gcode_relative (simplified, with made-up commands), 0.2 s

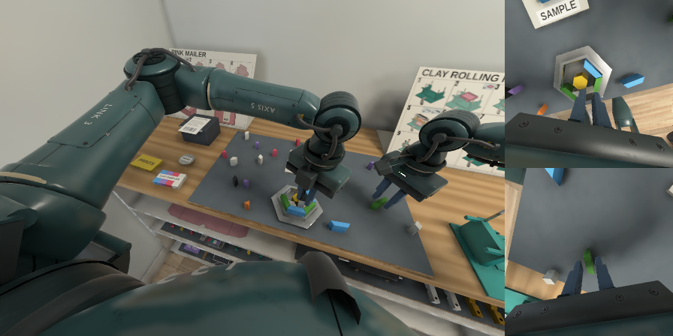R 462 -216 46, 0 0 -100, 74 67 0, 24. L 371 -15 84, 0 0 -100, -49 -87 -1, 13. Base. Camera 106 27 417, 67 23 -70, 33 -95 0

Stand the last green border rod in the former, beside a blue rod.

T1 G91 G1 X0.0 Y0.0 Z-2.4
T2 G91 G1 X0.3 Y0.3 Z-11.6 A-0.2 B0.7 C0.0 S10.9
